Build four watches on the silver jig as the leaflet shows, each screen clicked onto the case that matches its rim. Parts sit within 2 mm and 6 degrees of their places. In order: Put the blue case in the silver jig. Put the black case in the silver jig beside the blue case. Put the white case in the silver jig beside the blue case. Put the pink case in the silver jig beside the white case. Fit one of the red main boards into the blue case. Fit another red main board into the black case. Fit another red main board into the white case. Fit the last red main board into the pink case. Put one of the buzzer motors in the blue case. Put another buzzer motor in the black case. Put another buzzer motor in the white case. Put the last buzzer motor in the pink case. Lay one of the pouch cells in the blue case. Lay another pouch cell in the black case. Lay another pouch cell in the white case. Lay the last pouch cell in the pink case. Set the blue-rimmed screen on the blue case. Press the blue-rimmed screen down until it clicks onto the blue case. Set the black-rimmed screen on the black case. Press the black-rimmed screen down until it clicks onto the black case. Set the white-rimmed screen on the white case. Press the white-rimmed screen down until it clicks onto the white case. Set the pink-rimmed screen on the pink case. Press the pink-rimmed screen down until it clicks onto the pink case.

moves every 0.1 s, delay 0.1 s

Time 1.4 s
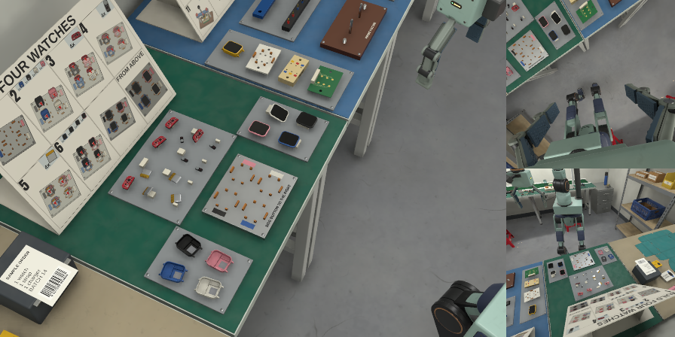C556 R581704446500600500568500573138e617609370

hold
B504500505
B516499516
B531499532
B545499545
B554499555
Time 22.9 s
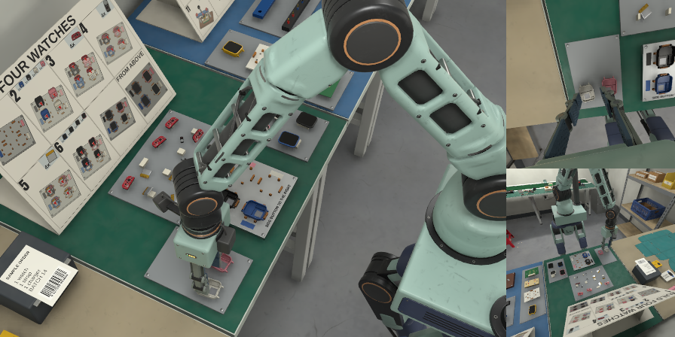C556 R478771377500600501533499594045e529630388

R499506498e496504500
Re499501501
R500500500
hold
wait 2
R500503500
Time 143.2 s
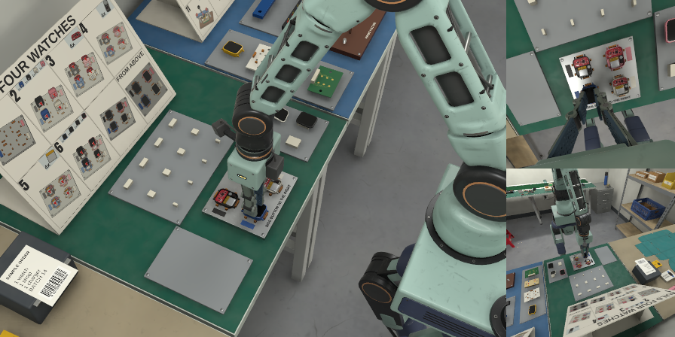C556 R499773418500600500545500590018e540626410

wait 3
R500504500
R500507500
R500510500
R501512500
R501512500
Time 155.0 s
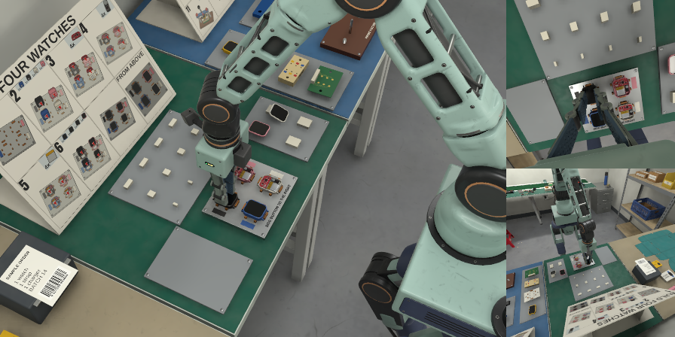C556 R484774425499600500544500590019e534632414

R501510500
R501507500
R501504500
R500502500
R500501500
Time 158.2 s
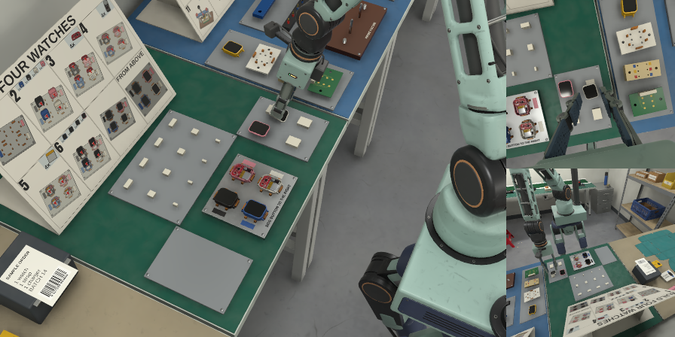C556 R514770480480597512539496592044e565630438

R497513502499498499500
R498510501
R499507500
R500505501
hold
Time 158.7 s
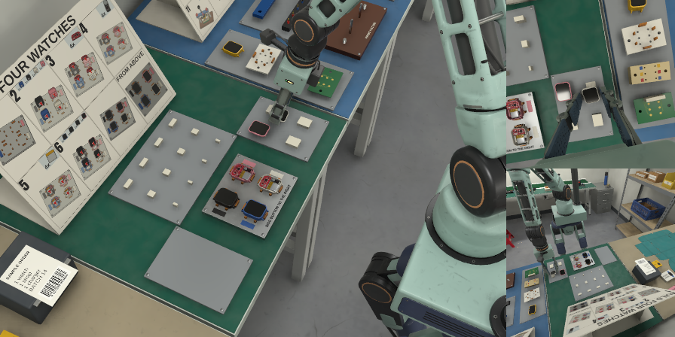C556 R513775480481598511537497593044e562633442

hold
hold
R500500500500500500487
hold
hold
hold
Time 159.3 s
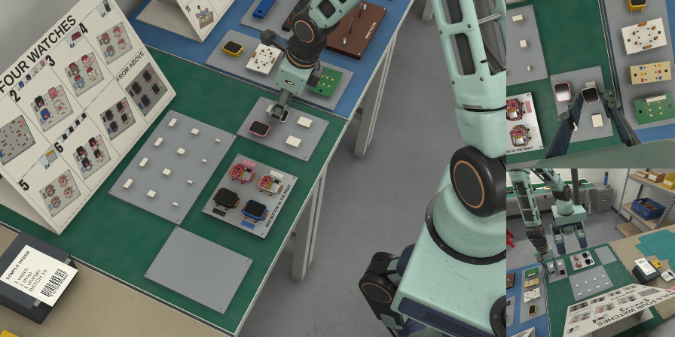C556 R513775480481598511538497593035e562633442

hold
hold
R501494499
R502488496
R500485484498501497500
R497487469496502494500
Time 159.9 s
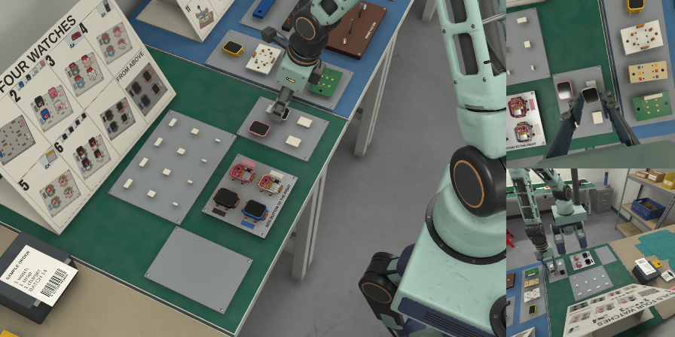C556 R513771477482598510538498592035e563630438

R493492459496502492500
R492496455496502492500e482493479
R491499453495502492500e483496482
R491500454495501493500
R491501453495501493500
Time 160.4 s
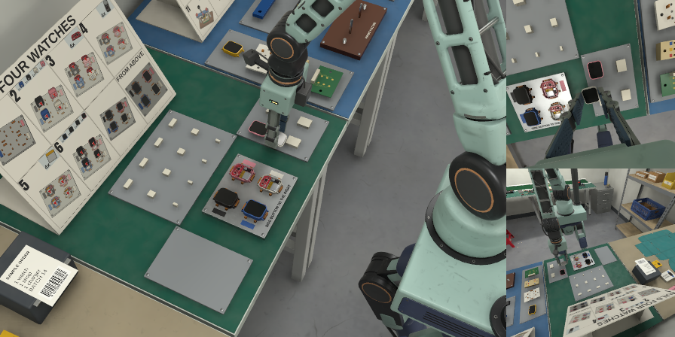C556 R509769456495600504541499591035e555626428

R492501455495502493500
R492503460495502492500
R494505468495502492500
R496507480496502494500
R499508491498501496500
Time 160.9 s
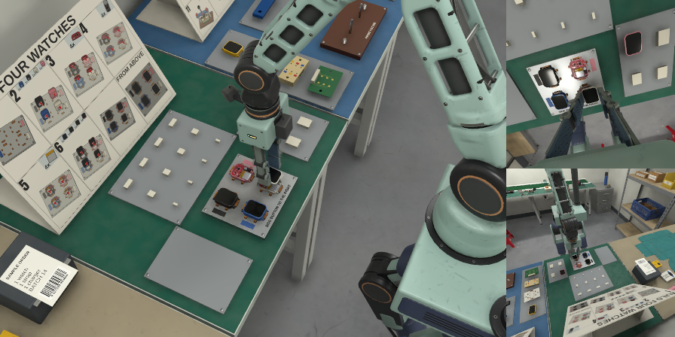C556 R506771434511599495544500590035e544628421

R500506497
R500502499499500500500
R500500500
hold
hold
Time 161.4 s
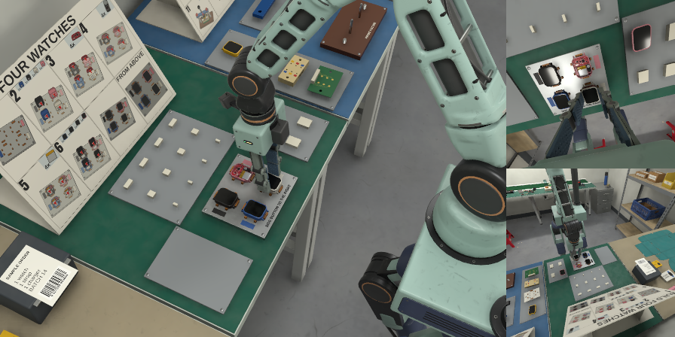C556 R506773434512599493545500590035e543630422

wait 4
R500501500
R500502500
R500503500
hold
R500501500
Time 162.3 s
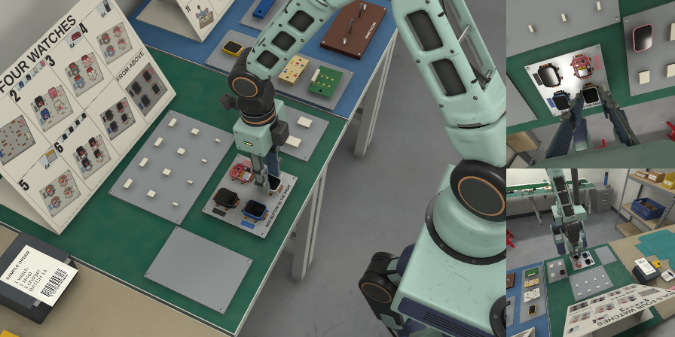C556 R506773434512599494544500590035e542630422

hold
hold
R500501500500500500510
R500501500500500500508
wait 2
R500497500
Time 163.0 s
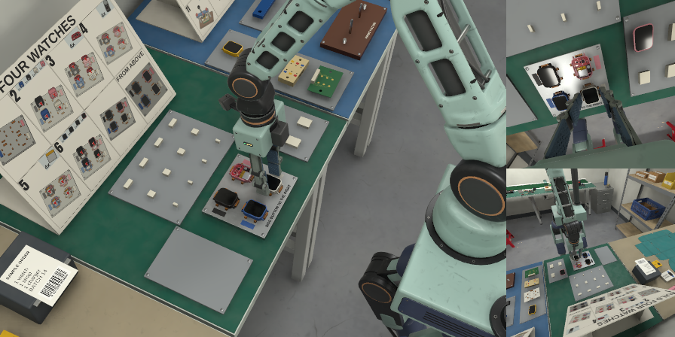C556 R506774434512599494544500590043e542630422

R500494500
R500494500
R500497500
hold
hold
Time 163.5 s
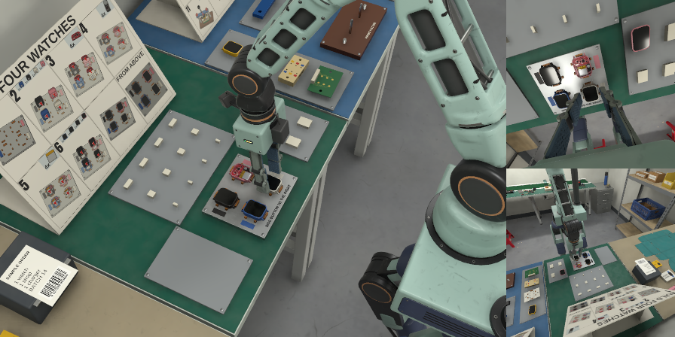C556 R506772434512599494544500590043e543629422

hold
hold
R500500500500500500475
hold
hold
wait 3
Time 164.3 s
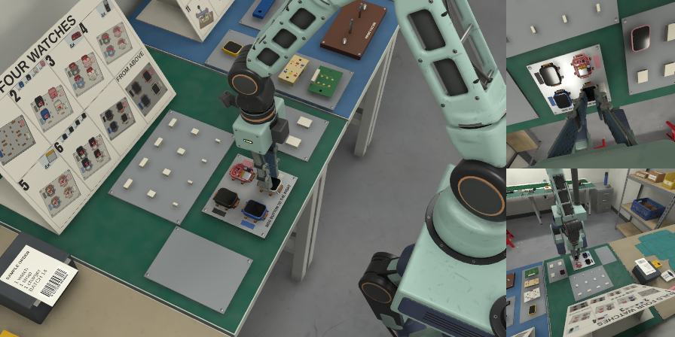C556 R506772434512599494544500590018e543629422

R501501500502500504500
R502503499506500510500
R503504499506500511500
R501503499503500506500
R500503501
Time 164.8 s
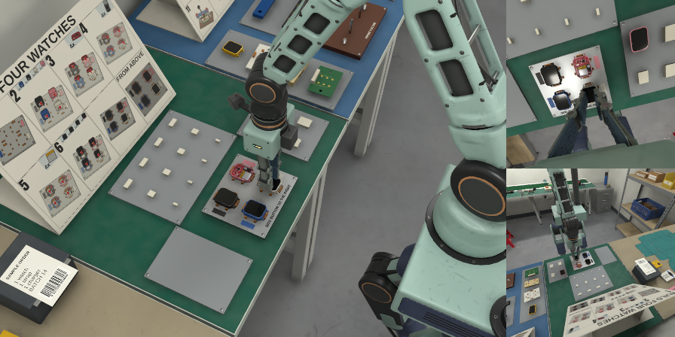C556 R507773433500600500544500590018e546626419

hold
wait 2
R500505500
R500508500
R500510500
R500512500
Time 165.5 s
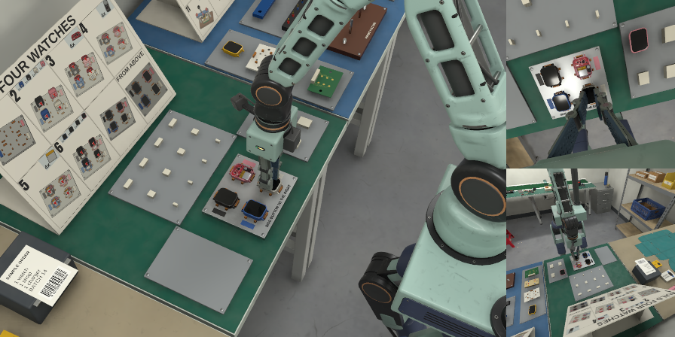C556 R507774433500600500544500590018e545626419

R500513500
R500514500
hold
hold
R500510500
R500507500
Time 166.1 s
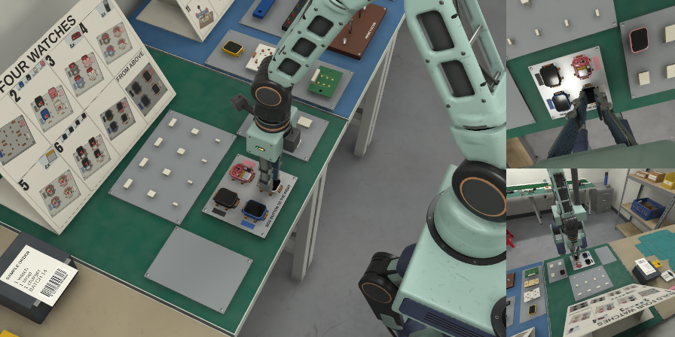C556 R506774433500600500544500590018e545626419

R500504500
R500502500
R500501500
hold
hold
R500495500500500500526
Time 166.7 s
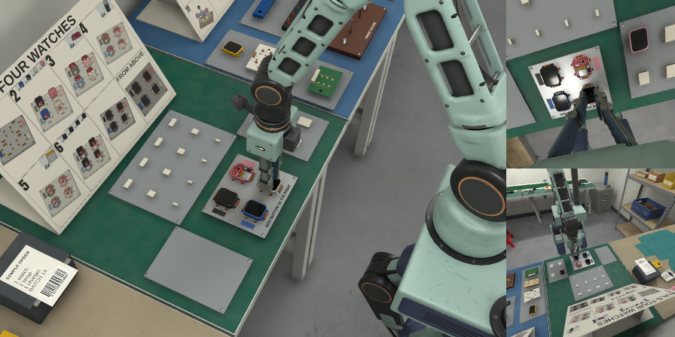C556 R506773433500600500544500590018e546626419

R499489503
R498489516
R496493531
R494497541
R493499545
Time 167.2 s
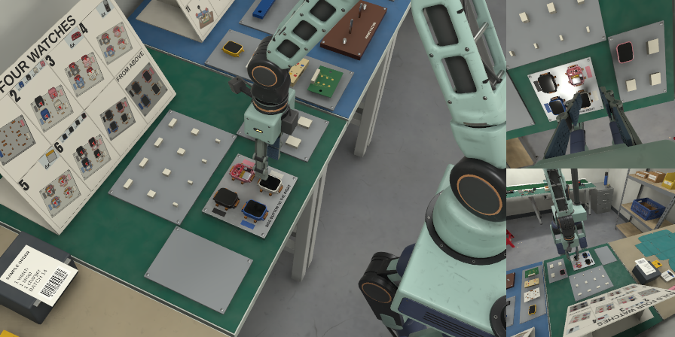C556 R505769445500600500544500590044e549626423

R493500545
R493501544
R494502539
R496504533
R497507521
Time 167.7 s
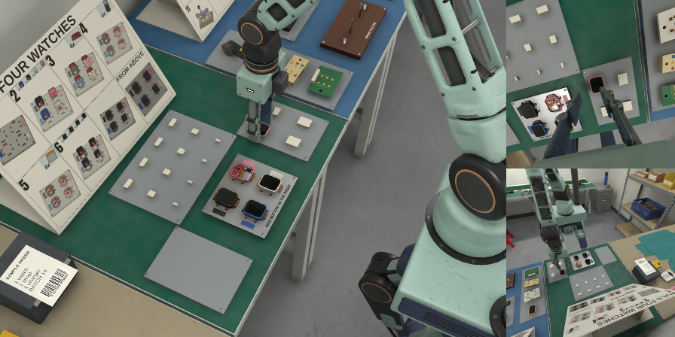C556 R501770467500600499544500590044e549634435

R499509509
hold
R500502500
R500500500
hold
hold
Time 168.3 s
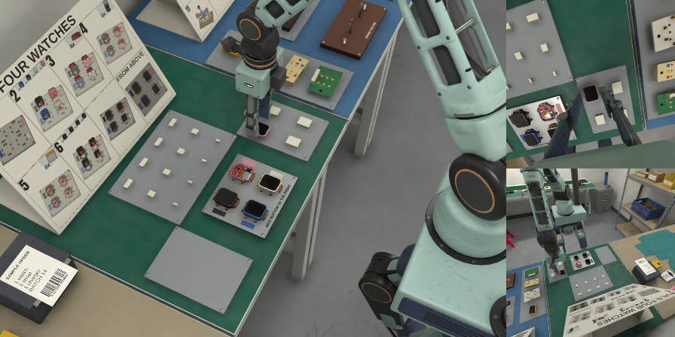C556 R501772470500600500544500590044e548636436

R500503500
R500507500
R500508500
R500507500
R500504500
R500502500
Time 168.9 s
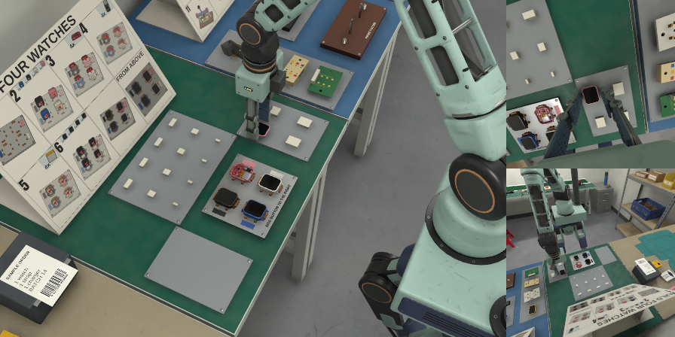C556 R501775470500600500544500590044e547638437

hold
hold
R500500500500500500487
hold
hold
hold
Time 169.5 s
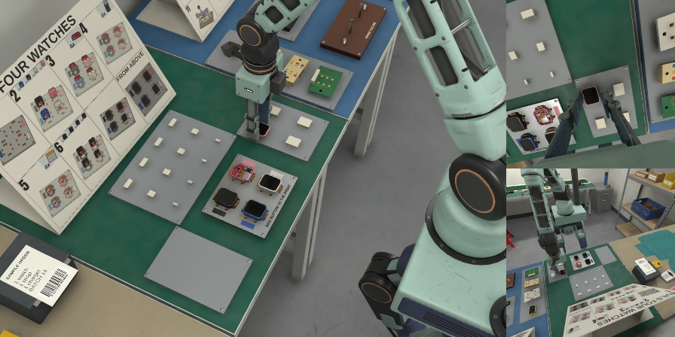C556 R501776470500600500544500590035e547638437

hold
hold
R500493499
R499486496
R494484482
R489487467
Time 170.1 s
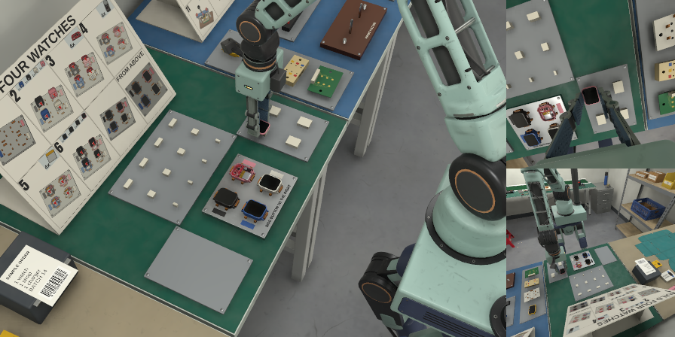C556 R500772468500600500544500590035e548636436

R486493455
R485498451
R486502455
R488505464
R493508478e493502497
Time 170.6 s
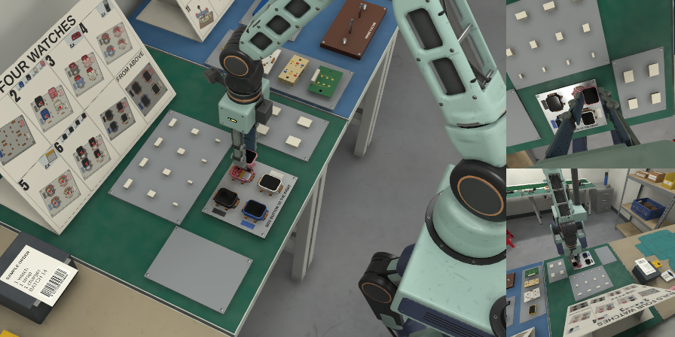C556 R493770443500600501544499590035e542630422

R497510490
R499507497
hold
hold
hold
hold
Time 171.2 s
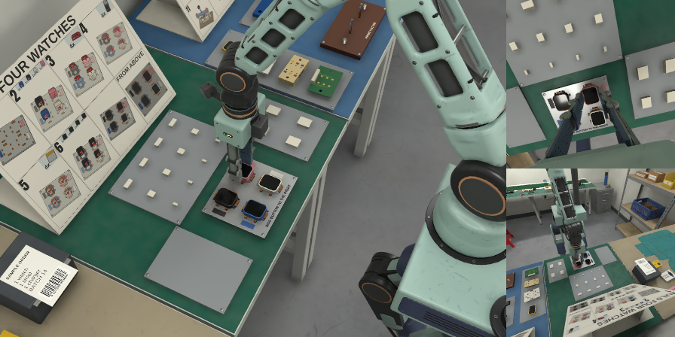C556 R492773440500600500544500590035e540631423

R500501500
R500502500
R500503500
hold
R500501500
hold
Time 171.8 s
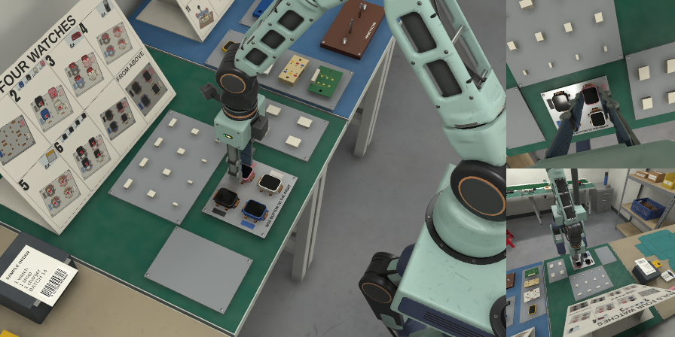C556 R492774440500600500544500590035e540632423

hold
R500500500500500500510
R500500500500500500508
hold
hold
hold
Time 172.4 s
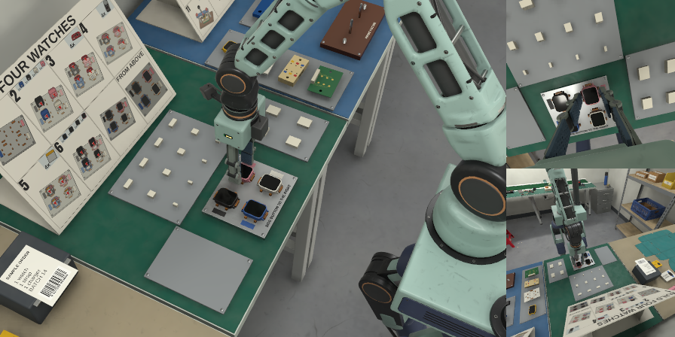C556 R492774440500600500544500590043e540632423

R500496500
R500492500
R500493500
hold
hold
hold
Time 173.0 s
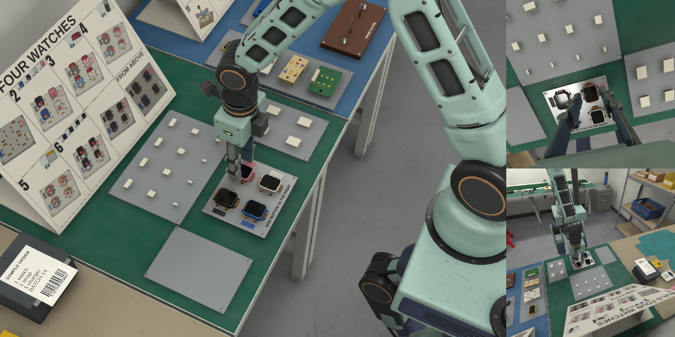C556 R492772440500600500544500590043e541631422

hold
R500500500500500500475
hold
hold
hold
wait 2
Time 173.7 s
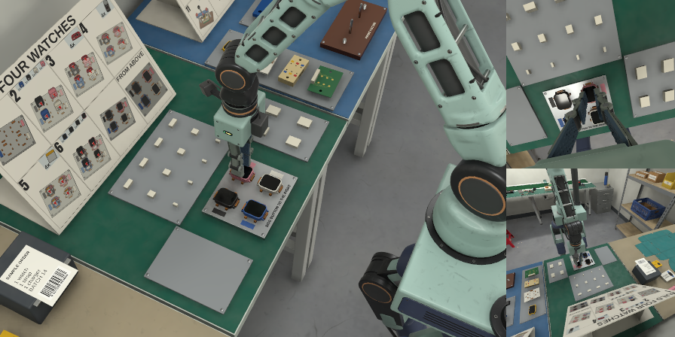C556 R492772440500600500544500590018e541631422

R500502500
R500504500
R500505500
R500504500
R500503500
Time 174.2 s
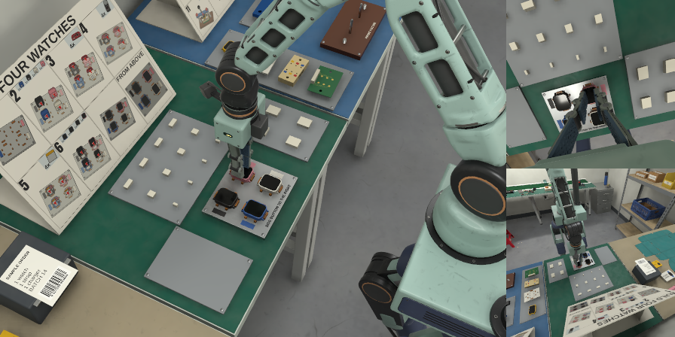C556 R492773440500600500544500590018e540632423

hold
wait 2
R500505500
R500508500
R501510500
R501512500
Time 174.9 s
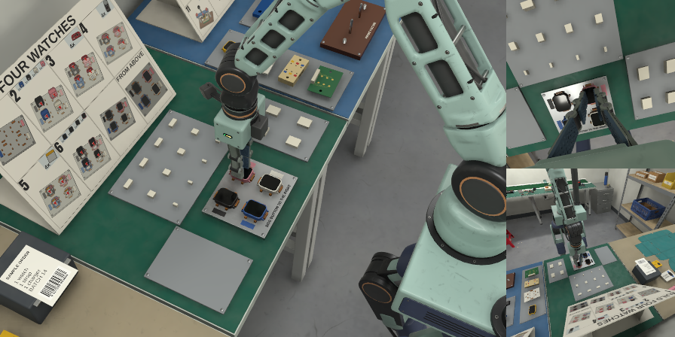C556 R492774440500600500544500590018e540632423

R500513500
R500514500
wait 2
R500511500
R500507500
R501504500
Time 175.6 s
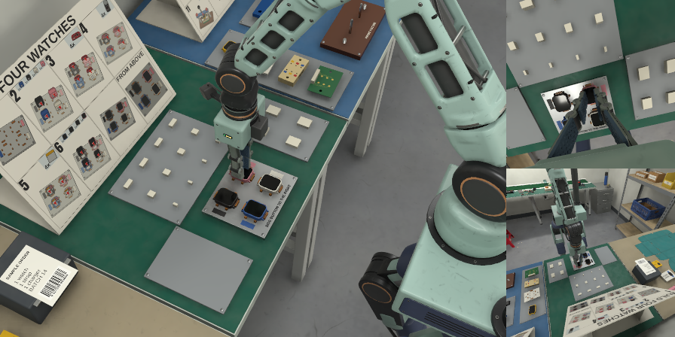C556 R492774440500600500544500590018e540632423

R501502500
R500501500
hold
hold
R500487500500500500540
R500473500500500500540
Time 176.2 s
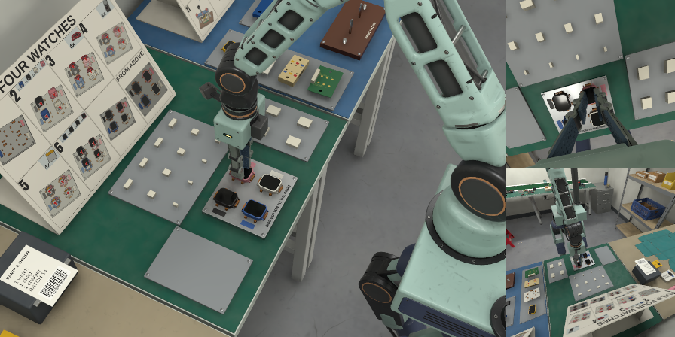C556 R492773440500600500544500590018e541631422

R501465500500500501540
R501465500500500500533
R500466500
R499469499
R500481500
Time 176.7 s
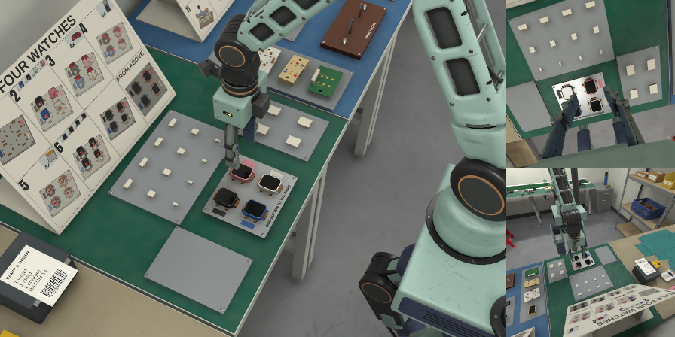C556 R492754440500600500544500590061e551622416

hold
hold
hold
R500500500
hold
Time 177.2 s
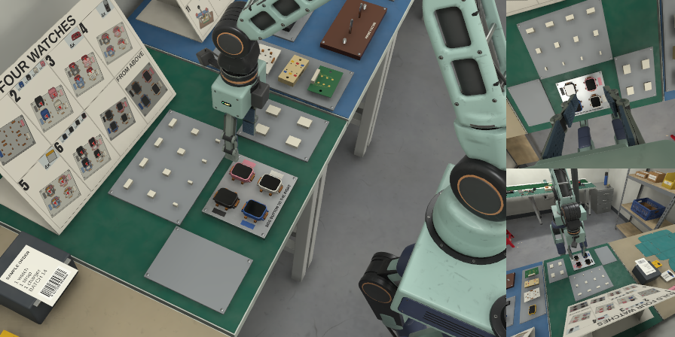C556 R492751440500600500544500590061e552621416

R500500500
hold
hold
hold
hold
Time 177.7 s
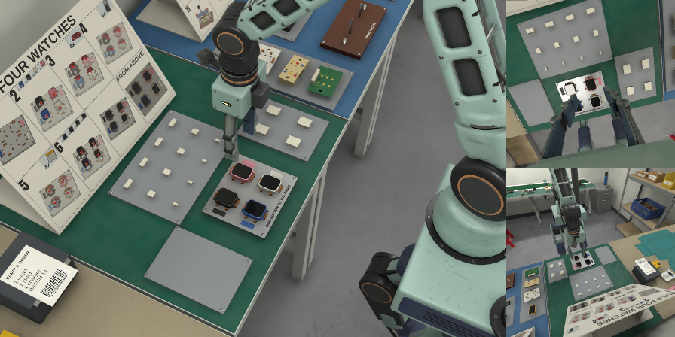C556 R492751440500600500544500590061e552621416

hold
hold
hold
hold
hold
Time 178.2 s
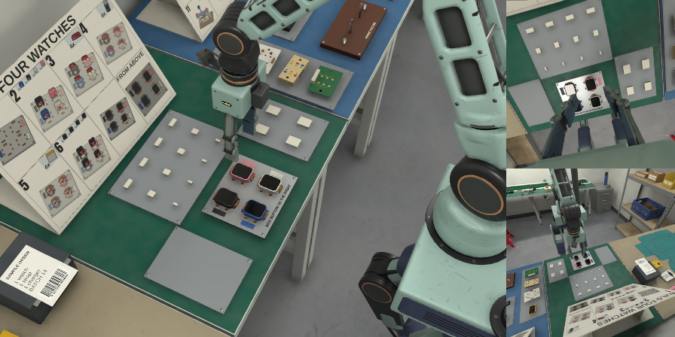C556 R492751440500600500544500590061e552621416

done
